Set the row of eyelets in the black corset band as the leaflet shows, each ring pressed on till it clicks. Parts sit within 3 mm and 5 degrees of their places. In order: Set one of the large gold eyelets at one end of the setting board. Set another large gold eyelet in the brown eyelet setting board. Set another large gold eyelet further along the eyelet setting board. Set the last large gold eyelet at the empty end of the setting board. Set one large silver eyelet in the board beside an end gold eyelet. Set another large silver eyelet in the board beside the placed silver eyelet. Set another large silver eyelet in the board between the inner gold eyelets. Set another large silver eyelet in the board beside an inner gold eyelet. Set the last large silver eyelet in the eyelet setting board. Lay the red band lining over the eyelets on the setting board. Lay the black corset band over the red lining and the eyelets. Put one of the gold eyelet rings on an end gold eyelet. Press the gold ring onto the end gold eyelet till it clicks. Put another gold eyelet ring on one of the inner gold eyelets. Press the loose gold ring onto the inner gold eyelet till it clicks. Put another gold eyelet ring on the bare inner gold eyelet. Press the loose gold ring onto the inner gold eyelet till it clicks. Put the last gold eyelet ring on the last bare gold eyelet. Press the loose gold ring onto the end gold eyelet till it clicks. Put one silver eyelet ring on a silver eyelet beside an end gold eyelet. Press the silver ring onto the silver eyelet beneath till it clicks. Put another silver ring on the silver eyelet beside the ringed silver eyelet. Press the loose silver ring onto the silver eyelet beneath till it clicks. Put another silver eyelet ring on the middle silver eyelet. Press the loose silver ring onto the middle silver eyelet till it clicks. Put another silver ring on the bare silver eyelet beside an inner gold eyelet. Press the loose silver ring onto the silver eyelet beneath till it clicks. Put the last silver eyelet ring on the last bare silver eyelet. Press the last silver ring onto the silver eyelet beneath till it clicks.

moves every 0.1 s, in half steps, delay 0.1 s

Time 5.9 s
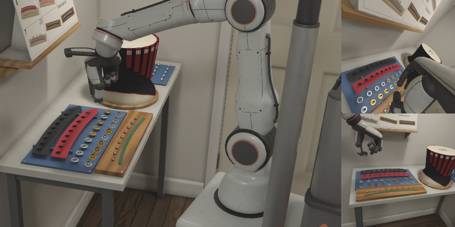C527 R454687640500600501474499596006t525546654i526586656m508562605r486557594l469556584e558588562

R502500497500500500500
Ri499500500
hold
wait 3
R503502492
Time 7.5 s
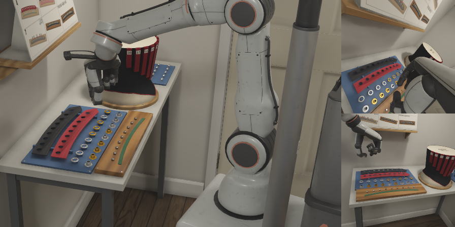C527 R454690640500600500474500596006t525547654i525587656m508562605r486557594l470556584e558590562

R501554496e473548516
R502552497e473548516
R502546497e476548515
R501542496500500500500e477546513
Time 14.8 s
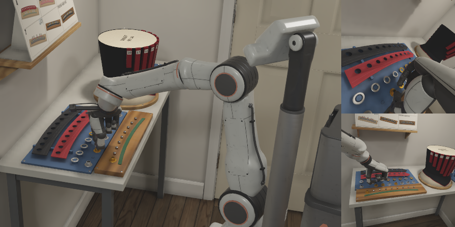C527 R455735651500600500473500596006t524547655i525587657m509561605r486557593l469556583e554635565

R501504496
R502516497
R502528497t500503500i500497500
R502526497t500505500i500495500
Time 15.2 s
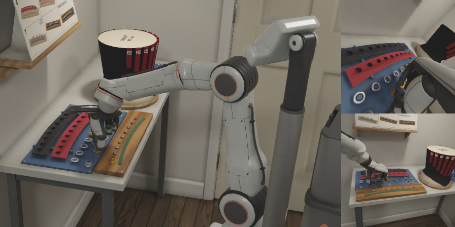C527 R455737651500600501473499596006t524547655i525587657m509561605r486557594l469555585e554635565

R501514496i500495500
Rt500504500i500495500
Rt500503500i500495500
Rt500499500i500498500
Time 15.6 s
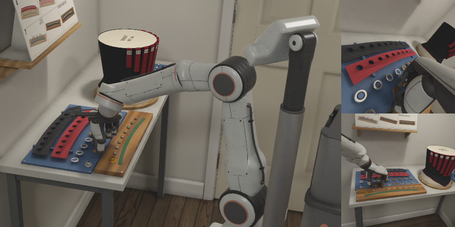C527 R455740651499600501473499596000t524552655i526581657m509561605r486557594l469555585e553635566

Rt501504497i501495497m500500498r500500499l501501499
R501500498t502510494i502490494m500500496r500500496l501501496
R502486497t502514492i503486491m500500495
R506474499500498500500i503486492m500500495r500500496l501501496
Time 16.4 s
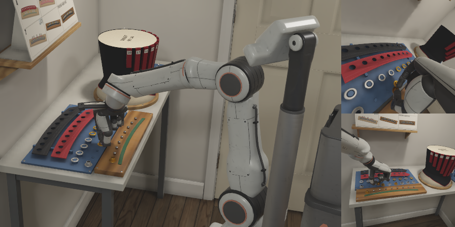C527 R461734655500600501468499595000t525552655i526580657m509562596r487557586l470557578e557634564

R562500537500484500500m500500496r499501496l500501497
R540500522502490501500m500501496r499501497l500501497
R521500509
Rm500502498r500502498l500501498
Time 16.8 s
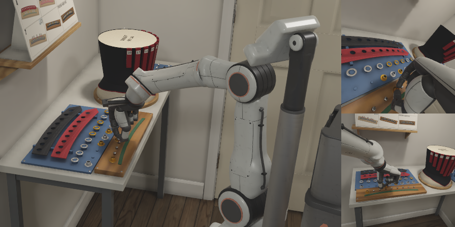C527 R473733662499600501459499591000t525552655i526580657m509562591r486558581l469559574e564634561

R502502497500500500500
R501502496
Rm500500499r499502499
hold
R499510497
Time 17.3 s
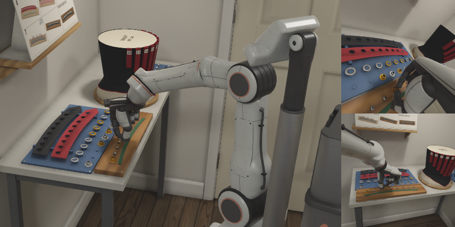C527 R473733662499600501458499591000t525552655i526580657m509564589r486560580l469560572e564634561

R499520497
R501522496
R501514496
R502506497
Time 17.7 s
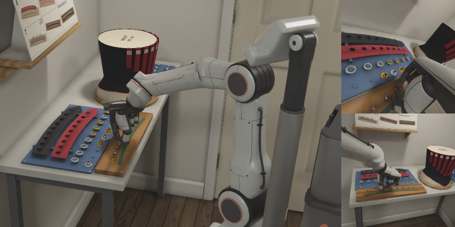C527 R473737662499600500458499591000t525552655i526580657m509564589r485561579l469560572e563634562

hold
R502502497
hold
Rt501512494i502489494
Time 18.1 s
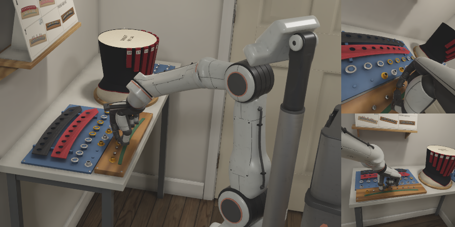C527 R473737662499600501458499591000t525552655i526580657m509564589r485561579l469560572e563634562

R501500496t500504498i500496498
Rt500499500i500501500
R502498497t500498500
R501494496t500497500i500502500
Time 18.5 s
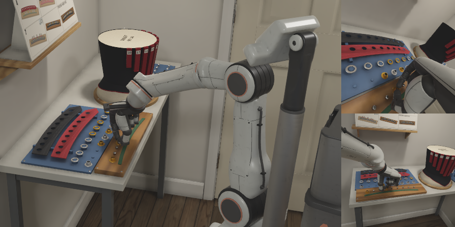C527 R473737662499600500458499591000t525552655i526581657m509564589r485561579l469560572e563634562

R495486497t500497500i500503500
R485480497500504500500m500498507r500498506l501498505
R458484498501512498500t500498500i499504500m500499508r500498505l500498504
R432494498501520498500m499501510r500498509l501497508
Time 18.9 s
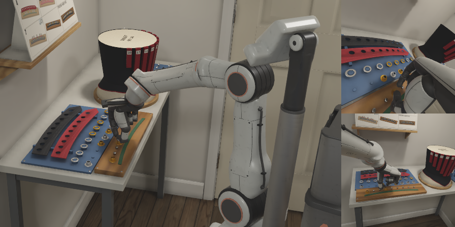C527 R471734662499600500461499592003t524548655i526584657m509562593r485559583l469558575e563634562

R432506498500520500500m499500509l500500505
R449512497500516500500m500499507r500499507l500501504
R473510497i500499499m500499505r500499504l501500502
R491504496502502501500l501500502
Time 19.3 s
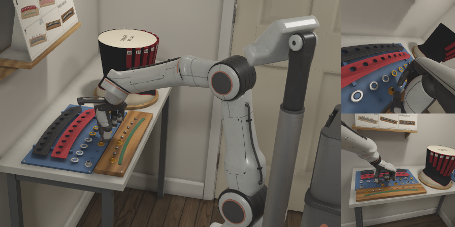C527 R458735663500600500473500596006t524547655i525587657m509561603r486557592l469558581e553636569

Rr500500501l501499501
Rr500500501l500499501
R502504497
R501516496l501499501
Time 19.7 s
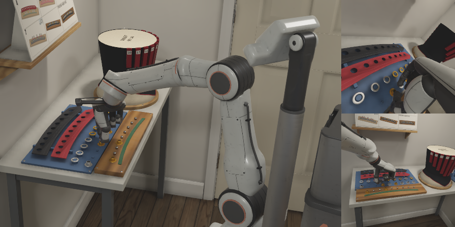C527 R458735663499600501473499596006t524547655i525586657m509561605r486557594l469556583e552636569

R501526496t500503499i500497500l501499501
R501524496t500505499i501495500
R502514497i501495500
Rt500503500i501495500
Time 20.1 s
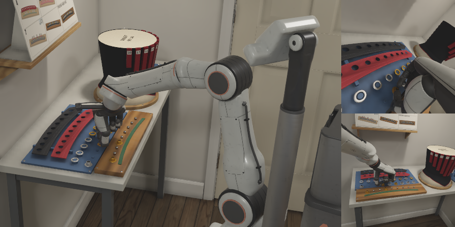C527 R457739662499600501473499596001t524550654i526583657m509561605r486557594l470555584e551636570

Rt500503500i500495500
Ri500495500
Rt500501499i500497498r500500499
Rt501507496i501492495m500500496r500501496l500501497
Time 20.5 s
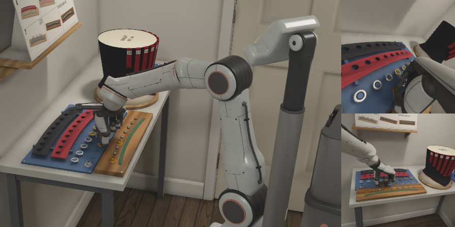C527 R457739663499600501473499596000t524552655i526580658m509561605r486557594l470555584e551636570

R501488496t502513493i503487492m500500495r500500496l501501496
R503474499t502514493i503486492m500500495r500500496
R515468510500496500500t502516492i503485491m500500495r500500496l501501496
R529474524500492500500m500500496r500500496
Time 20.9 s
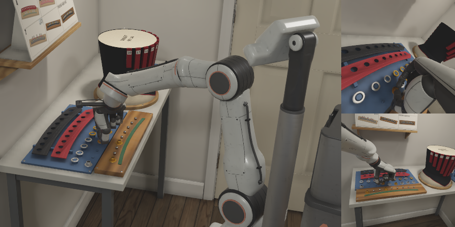C527 R458736663499600501473499596000t524551655i527580657m509562599r486557589l470556580e552636569

R544484539500490500500m500500496r500501496l501501497
R554494548500488500500i503485492m500500496r500501496l500501497
R560502554500488500500m500500496r500501496l500501497
R557500552502488501500m500500496r500501496l500501497
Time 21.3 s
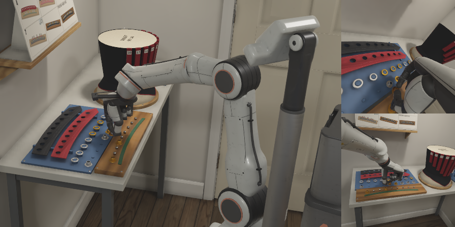C527 R468733672500600500465500594000t524551655i527580657m509562594r486558584l470558576e556635569

R544500539502490501500
R531500526500492500500i501485491m500502498r499502498l500501498
R515500510
hold
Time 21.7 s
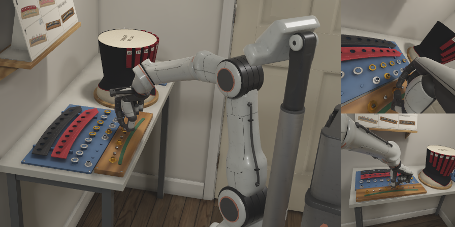C527 R477733680499600500458500591000t524551655i526580657m509563590r486559580l469559573e558635571

R501500496m500501499r500502499
hold
R501502496
R499510497
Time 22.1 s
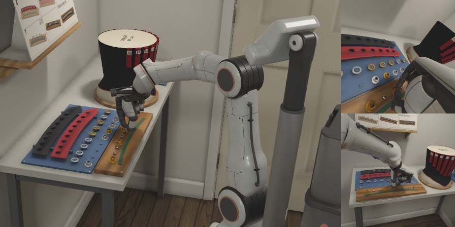C527 R477733681499600500458500591000t524551655i526579657m509564589r486561580l469559572e558635571

R501520498
R501520498
R502514497
R501508496
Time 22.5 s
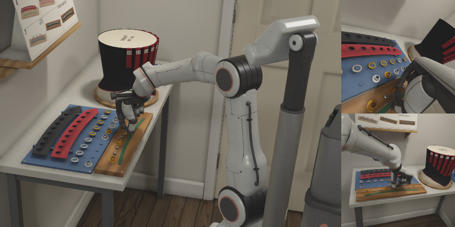C527 R477736681499600500458500591000t524551655i526580657m509564589r486561580l469559572e557635572

hold
hold
Rt501508496i501492496
R501500496t500499500i500499500
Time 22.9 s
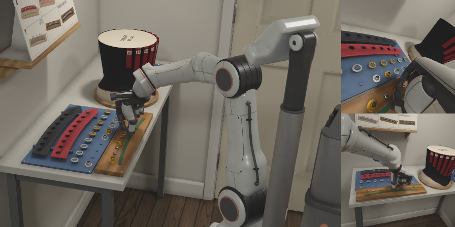C527 R477737681499600500459500591000t524551655i526580657m509564589r486561580l469559572e557636572

R501498496i500501500
R501494496t500498500i500502500
R497486498t500497500i500503500
R487478501502504501500t500499500m500499502r500499501l500499501
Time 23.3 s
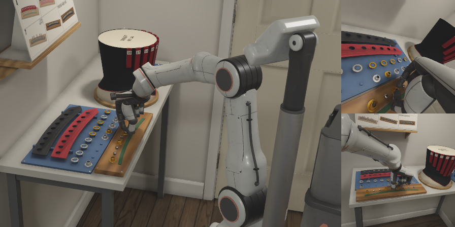C527 R477736681499600500459500591001t524550655i526581657m509564589r486561580l469559572e557636572

R460484509502514501500t500497500i499505500m500499507r500497504l501498505
R435494514501520498500t500498500i499504499m500497510r500498504l500498504
R432506515501520498500m500498510r500498509l501498507
R452512511501516498500m500498506
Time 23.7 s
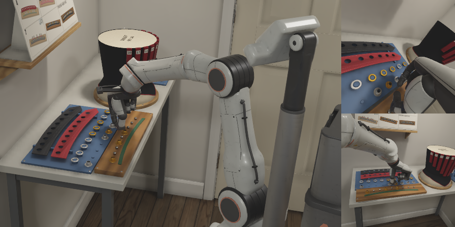C527 R467733684499600500468500595005t524547655i525586657m509561598r486559584l469557576e552637575

R475510505502508501500i500499500m500500503r500500505l501500504
Ri500499500m500500503r500500503l500500502
R502498497502500501500m500501503r500500503l500500502
R502500497l500500502
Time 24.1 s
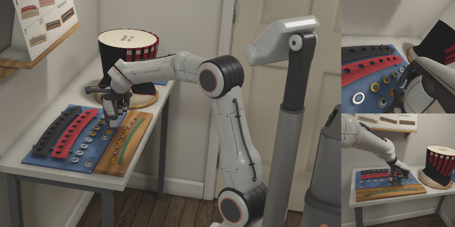C527 R462735685499600501473499596005t524547655i525586657m509560603r486558591l469556582e547639579

Rm500501502r500499502l501500502
R501504496
R501516496l501499501
R501526496t500503500i500497500
R499524497t500505500i501495500
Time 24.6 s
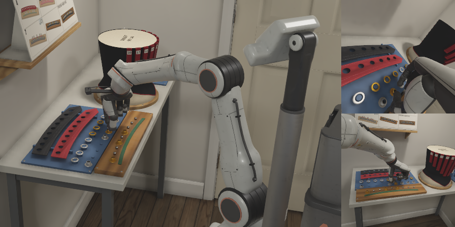C527 R462737685500600501474499596006t524547655i525586657m509561605r486557594l470556584e546640580

R499512497i501494500
R502506497t500504500i501494500
Rt500503500i500494500
Rt500499499i500499499
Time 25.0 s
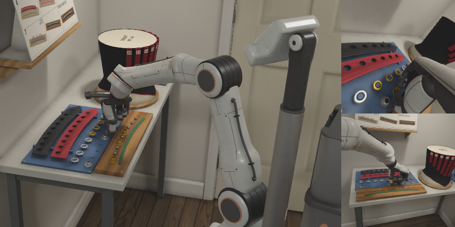C527 R462740685499600501474499596000t524551655i526581657m509561605r486557594l470555585e546640580

Rt501505496i501494496m500500498r500501498l500500498
R502498497t501511493i502489493m500499495r500500496l501500496
R502486497t502515492i503486492r500500496
R506472499m500500495r500500496l501501496
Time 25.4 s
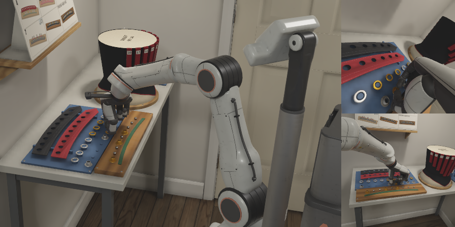C527 R462740685499600501474499596000t524551655i526580657m509561603r486557592l470555582e546640580

R517468514500496500500t502514493i503487493m500500495r500500496l501501496
R532474531500492500500t501511495i501490495m500500495r500500496
R550486550500490500500t501512494i501489494m500500496r500501496l500501497
R566494563499488502500t501514493i501488493m500500496r499501496l500501497
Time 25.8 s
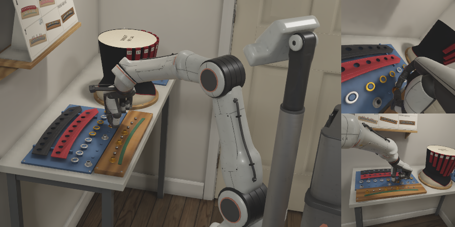C527 R465734689500600501471499596000t524551655i527579657m509561596r486557587l471556578e548639580

R572500569499486502500t502515493i502486493m500501496r499501496l500501497
R568500567502488501500t502516492i502485492m500501497r499501497l500501497
R553500550503490499500m500502498r500502497l500501498
R535500533502492501500m500502498l500501499
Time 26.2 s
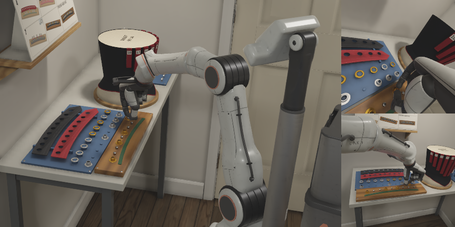C527 R480733703499600500462500592000t524551655i526579657m509562591r486558582l470558574e551640585

R517498514
Rr499502499
R501500496
Rt501512494i502489494m500500499r499502499l500501499
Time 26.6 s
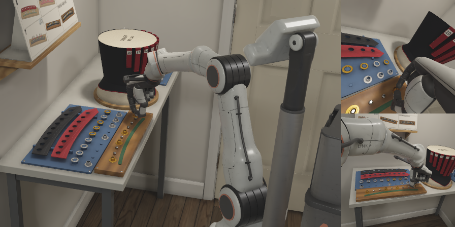C527 R485733708499600500458499591000t524551655i526579657m509564589r486560580l469559573e553641587

R501502496501500498500t501508496i501493496
R499510497
R499520497
R501520498
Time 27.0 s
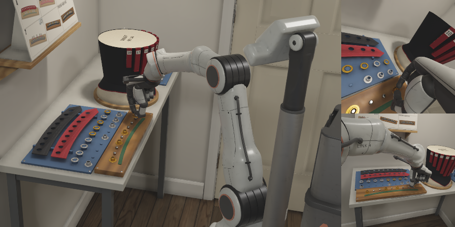C527 R485734708499600501458499591000t524551655i526579657m509564588r485561579l468560572e552641587

R501514498
hold
R501502496
hold
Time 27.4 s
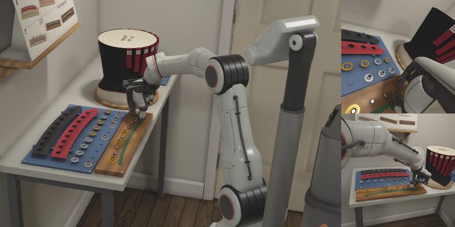C527 R485737709499600501458499591000t524551655i526579657m509564588r485561579l468560572e552641588

hold
R501500496t501504498i501496498
R501498496t501500500i500499500
R501496496t500499500i500501500
R501494496t500498500i500502500
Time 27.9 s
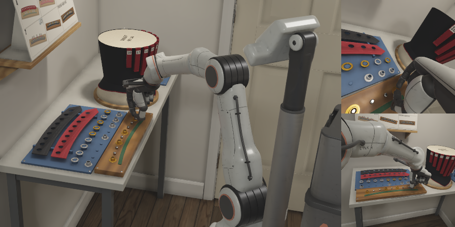C527 R485737708499600501459499591000t525551655i526580657m509564588r485561579l468560572e552641588

R498486499500502500500t500497500i500503500
R493478503t500499500m500499503r500499502l500499502
R477480513500506500500t500497500i499505500m500499508l501496504
R457488524500512500500t500499500m499500510r500497508l501498506
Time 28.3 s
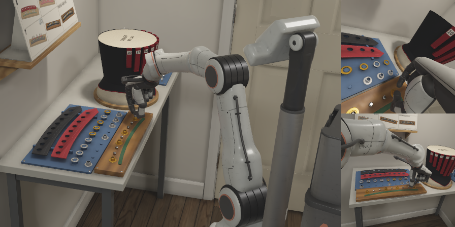C527 R483734709499600500460499592003t524549655i526583657m509563590r485560580l468559573e552641588

R442498533500516500500t500499500m499500509r500498505l501498508
R440504537501518498500m500500503r501496506l501499506
R452510528503514499500m500500503r501497505l501499505
R469512518502510501500i500499499m500500503
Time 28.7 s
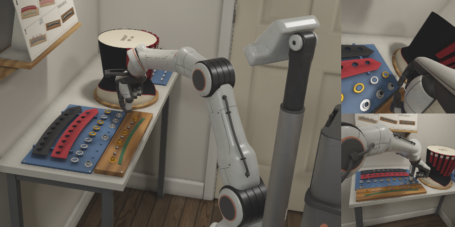C527 R471733717500600500471500596006t524547655i525587657m509562600r486556588l469556581e544647596

R486508507r500500503l501500502
R496504499m500500503r499501502
Rm500500503
Rr500501502l500500501
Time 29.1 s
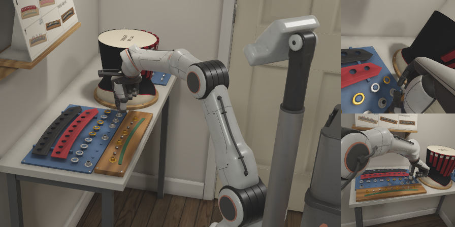C527 R468735719499600500474500597006t524547655i525587657m509562603r486556592l470556584e540650600

R502502497
R502514497m500500501r500501501
R502528497t500503500i500497500
R501526496t500505500i501495500
